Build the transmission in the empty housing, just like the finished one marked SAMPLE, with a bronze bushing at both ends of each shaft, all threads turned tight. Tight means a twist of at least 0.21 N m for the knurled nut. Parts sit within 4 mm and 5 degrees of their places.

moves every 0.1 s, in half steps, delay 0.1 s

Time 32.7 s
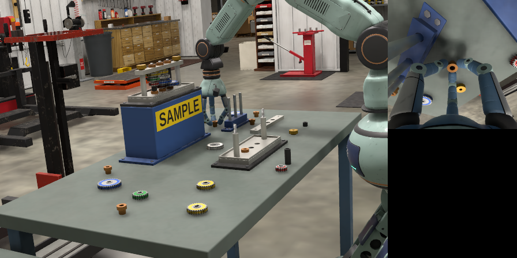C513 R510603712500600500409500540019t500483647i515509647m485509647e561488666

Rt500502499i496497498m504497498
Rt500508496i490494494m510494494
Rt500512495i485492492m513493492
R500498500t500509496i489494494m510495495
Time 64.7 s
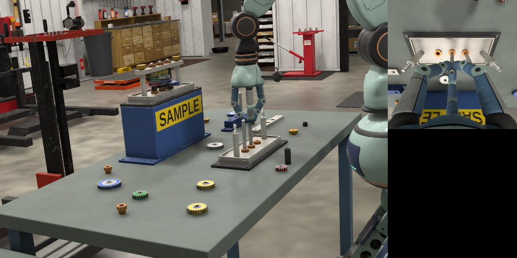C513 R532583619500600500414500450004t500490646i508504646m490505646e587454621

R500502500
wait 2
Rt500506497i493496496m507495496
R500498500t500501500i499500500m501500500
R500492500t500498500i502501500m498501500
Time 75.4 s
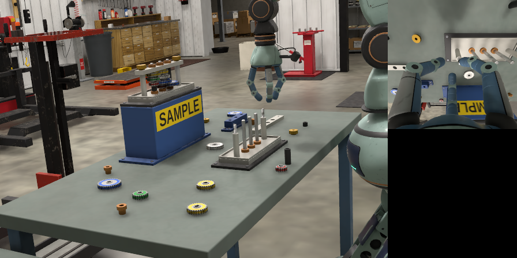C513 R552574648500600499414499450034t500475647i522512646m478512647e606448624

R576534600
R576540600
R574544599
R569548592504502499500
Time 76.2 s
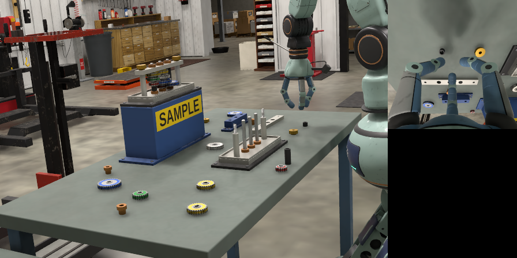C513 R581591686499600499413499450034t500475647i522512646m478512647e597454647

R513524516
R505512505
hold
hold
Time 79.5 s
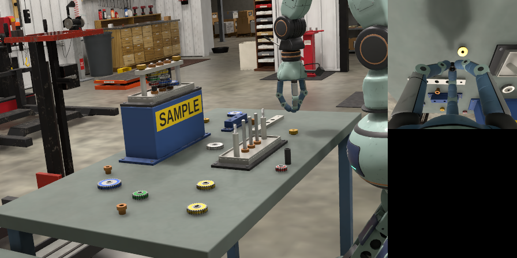C513 R568586667500600501413501450009t500488646i512507646m489506646e600450631

R431460408
R431464408
R429468406
R429472406
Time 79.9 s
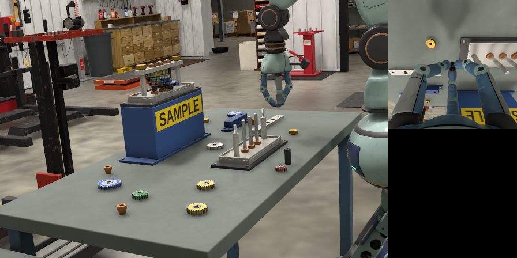C513 R553578648500600501413501450009t500488646i512507646m489506646e603448624

R429478406
R429484406
R431488408
R437494416
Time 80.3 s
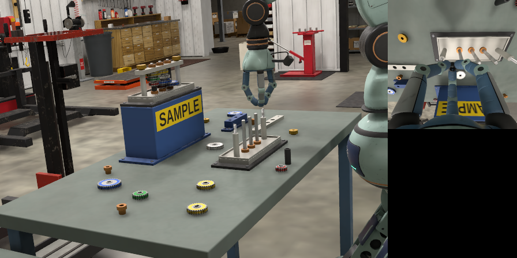C513 R538573628500600502413501450009t500488646i512507646m489506646e598450622

R449500431
R460502446
R472502464
R483502479
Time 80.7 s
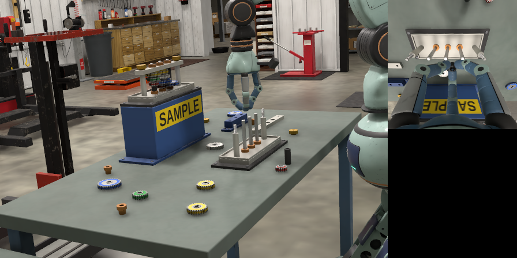C513 R528572614500600501413501450009t500488646i512507646m489506646e591452619

R492502490
hold
Rm519487487
hold
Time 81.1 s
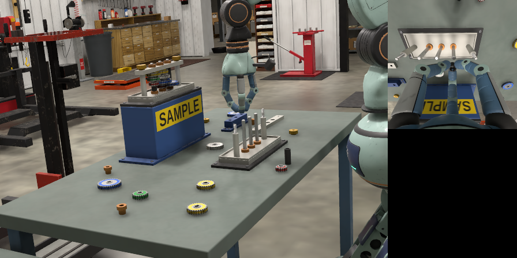C513 R526573612500600500413500450009t500488646i512507646m489506646e590452619

hold
hold
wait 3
R503506495
R504514491
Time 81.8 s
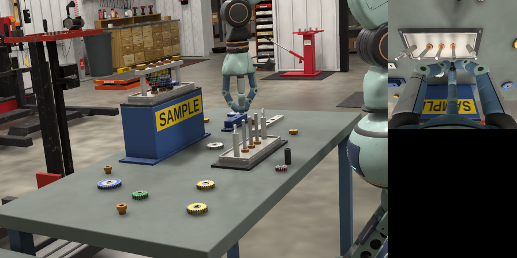C513 R526573612500600500413500450009t500487646i511507646m489506646e590452619

R504518493
R501520496
R500520498
R500520500
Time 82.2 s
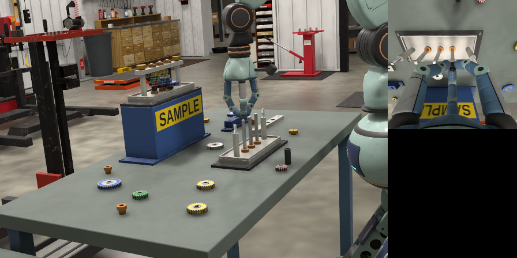C513 R527577611500600500413500450009t500487646i511507646m489506646e587453619

R500526500
R500536500
R500548500
R500554500
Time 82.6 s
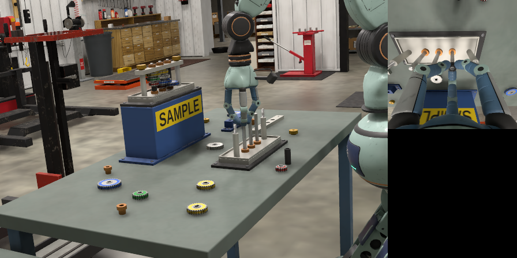C513 R527584611500600500413500450009t500487646i511507646m489506646e582456618

R500558500
R500558500
R500542500
R500526500
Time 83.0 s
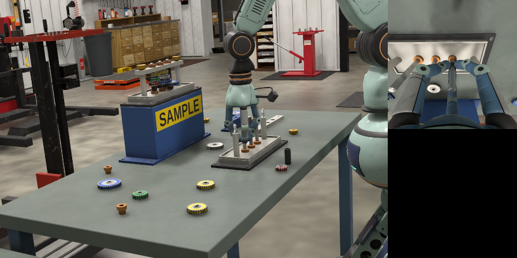C513 R527596611500600500413500450009t500487646i511507646m489506646e573461617

R500512500
hold
hold
R500500500t500512494i486492492m514490491
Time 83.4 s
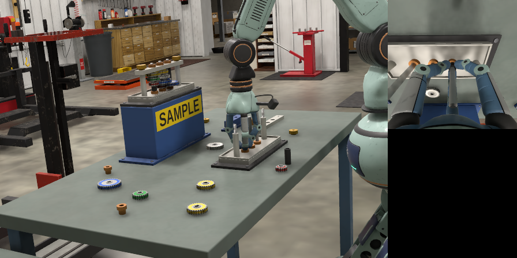C513 R527598611500600500413500450009t500487646i511507646m489506646e572462617

R500498500t500504498i495497497m505496497
R500490500t500499500i501500500m499501500
R500480500t500497500i503502500m498502500
R500458500t500495500i504502500m496502500
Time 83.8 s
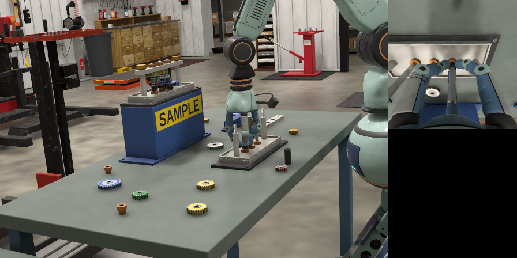C513 R527596611500600500413500450014t500485647i513508646m487507647e574461617

R500438500t500483500i514508500m485508500
R500420500t500486500i512507500m487508500
R500414498m491506500
R504426493
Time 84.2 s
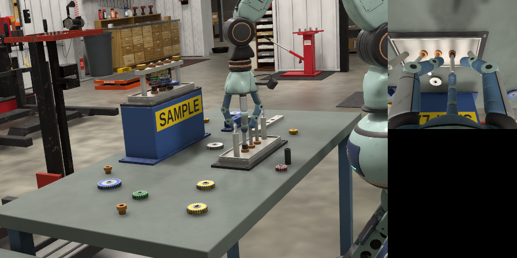C513 R527580611499600500413499450042t500470647i525514646m475515647e586454618

R510446486
R521476466
R533502444
R547526423499498498500
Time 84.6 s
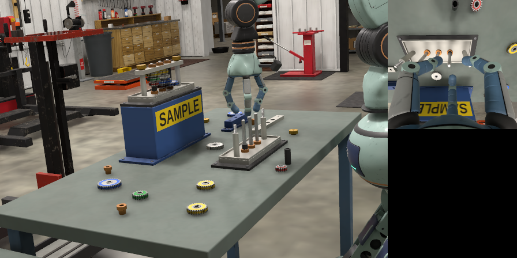C513 R531574603499600501413500450044t500470646i526515646m474515647e593451617

R553544414
R552560416
R548568424
R538566440
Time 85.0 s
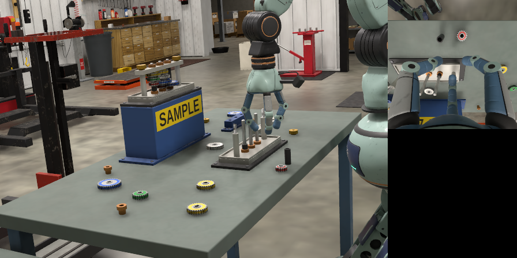C513 R542585586500600501414500450044t500470646i526515646m474515647e588454610

R527556457
R517542473
R510526486
R505512495
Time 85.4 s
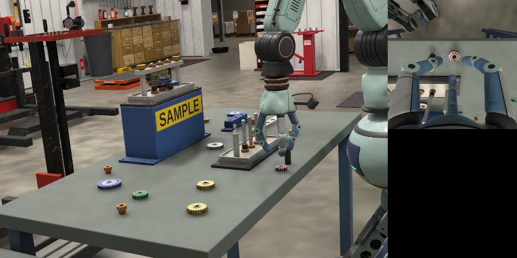C513 R546595579500600500414500450044t500470646i526515646m474515647e582457604

hold
hold
hold
hold
hold
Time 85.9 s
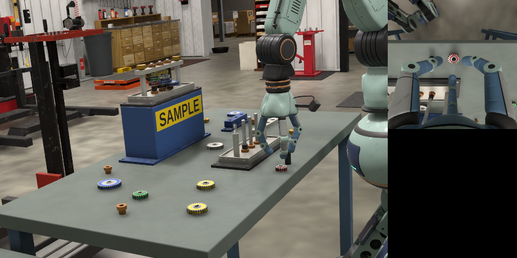C513 R547595579500600500414500450044t500470646i526515646m474515647e582458604

hold
R499522498t500505500i496498500m504497500
R497542495
R497544495502500500500t500505500m504497500
R497534497t500505500i496498500m505497500
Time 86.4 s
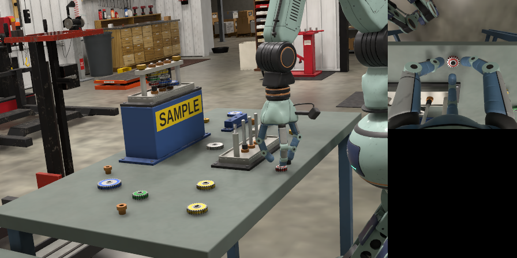C513 R546602578500600500414500449036t500475646i523513646m478513647e576461601

R500522500t500505500
R500512500t500505500i496498500m505497500
R500506500t500505500i496498500m505497500
Rt500505500i496498500m505498500
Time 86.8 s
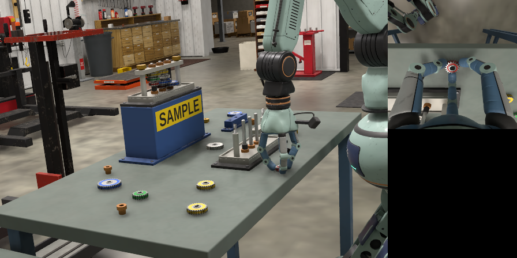C513 R546605578500600500414500450025t500481647i519511646m483510647e574463599

Rt500505500i496498500m505498500
Rt500503499i497498499m504498498
Rt500508495i489493494m512493493
Rt500514492i482489489m519489488
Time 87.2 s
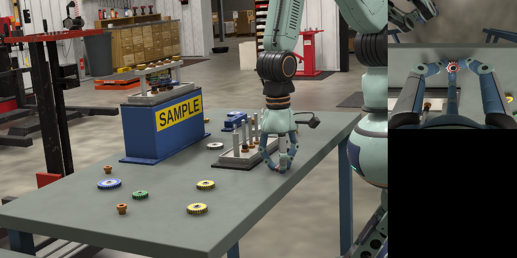C513 R546605578500600500414500450021t500483647i517510646m484509647e574463599

Rt500515492i481488488m520488488
Rm519489489
R500492502i482489490
R499480504
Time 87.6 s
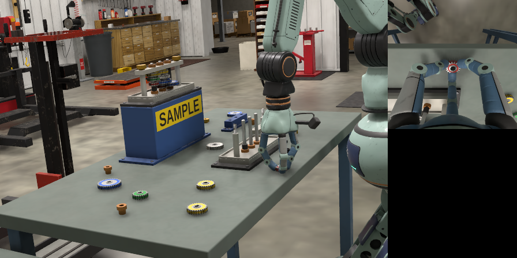C513 R546605578500600500414500449019t500483646i516510645m485508646e574463600

R494462515
R486446530
R477432550
R471424567
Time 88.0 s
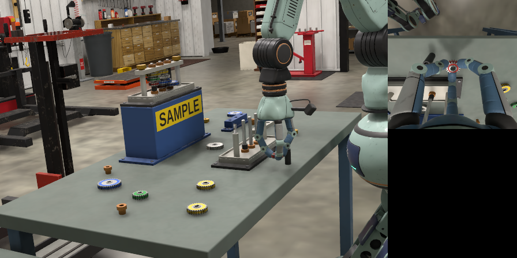C513 R543593585500600500414500450019t500483646i516510645m485508646e582457607

R465424582
R460426591
R457436594
R458450592
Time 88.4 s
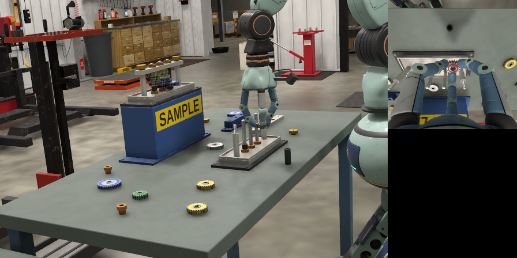C513 R535578604500600499414500450019t500483646i516510645m485508646e592451617

R465468582
R471480567
R480492545
R489498528
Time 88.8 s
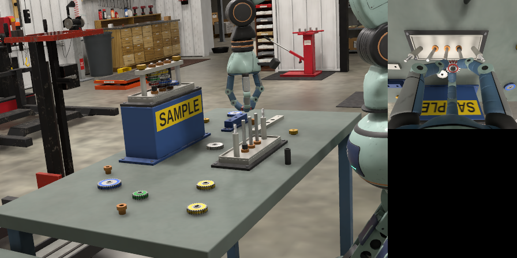C513 R529573618500600500414500450019t500483646i516510645m485508646e592451621

R495500513
hold
R500500500
hold
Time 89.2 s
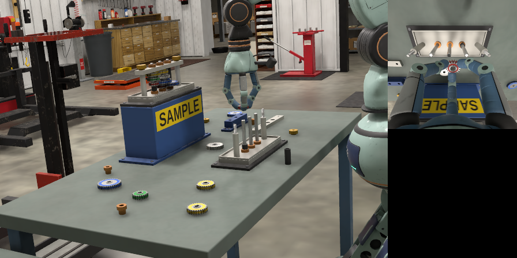C513 R528573620500600500414500450019t500483646i516510645m485508646e592452621

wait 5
R506504500
R514506502
R518512503
R516516502
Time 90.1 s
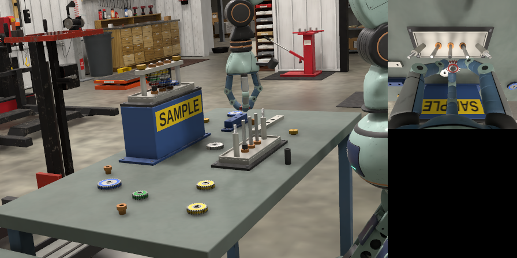C513 R530574620500600500414500450019t500483646i516510645m485508646e593451621

R510518501
R504518499
R500518500
R500520500
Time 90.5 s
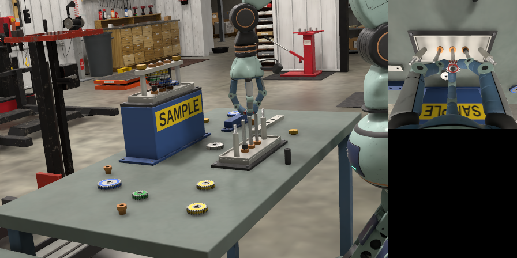C513 R532578620500600500414500450019t500483646i516510645m485508646e591452621

R500530500
R500540500
R500550502
R500554502
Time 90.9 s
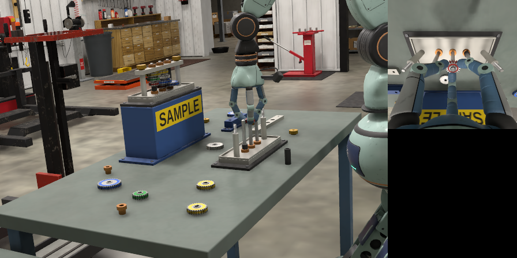C513 R532585620500600500414500450019t500483646i516510645m485508646e584455621

R500554500
R500552500
R500538500
R500524500
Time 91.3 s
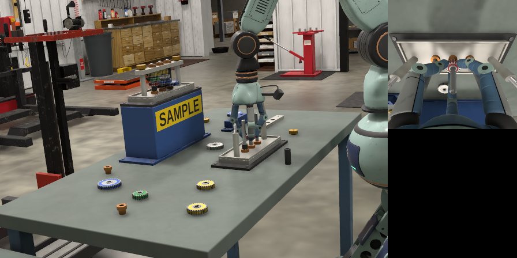C513 R532597620500600500414500450019t500483646i516510645m485508646e575460621

hold
R500502500
hold
Ri483488490m519490489
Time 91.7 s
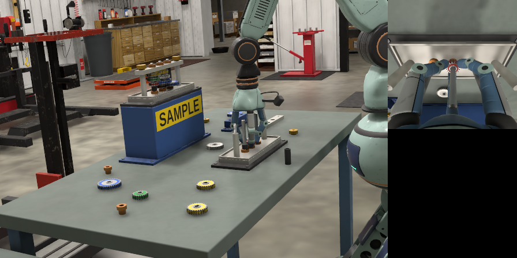C513 R532598620500600500414500450019t500483646i516510645m485508646e574460621

Rt500511495i487491493m515493493
Rt500504498i495497498m505497498
R500498500t500499500i501501500m499500500
R500490500t500497500i503502500m497501500
R500480500t500495500i504502500m496502500
R500458500t500482500i515509500m485509500
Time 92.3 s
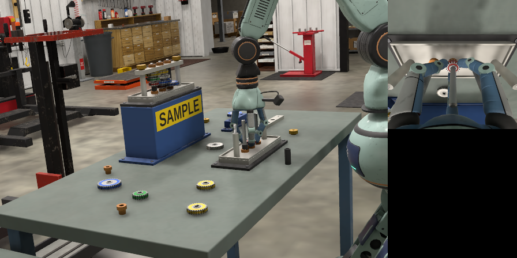C513 R532597620500600500414500450025t500481646i519511646m483509646e576459621

R500438500t500475500i520511500m479513500
R500420500t500480500i516509500
R500414500t500490500i509505500
R499426510
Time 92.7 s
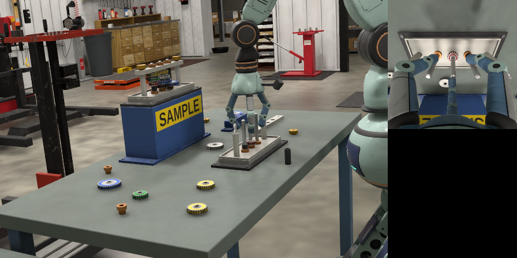C513 R532582620500600500414500450069t500457646i537521646m463521646e589453621

R500446525
R499468553
R496482580500498500500
R496494604
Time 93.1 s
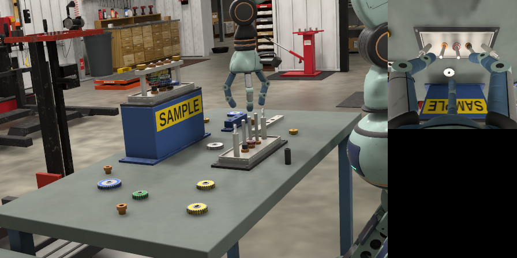C513 R532572628500600500414500449073t500455646i538522646m461522646e595450623

R498502621500498500500
R496506627
R496510629502496499500
R497514631
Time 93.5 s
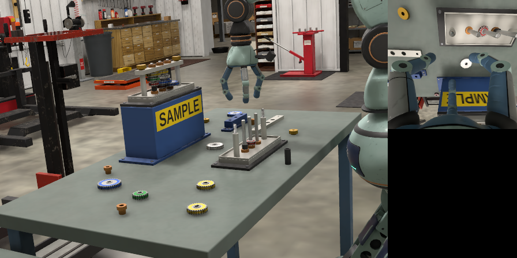C513 R531572654500600499415499448073t500455646i538522646m461522646e590453631

R499516632502496500500
R498516630
R498518630504496501500
R498522630
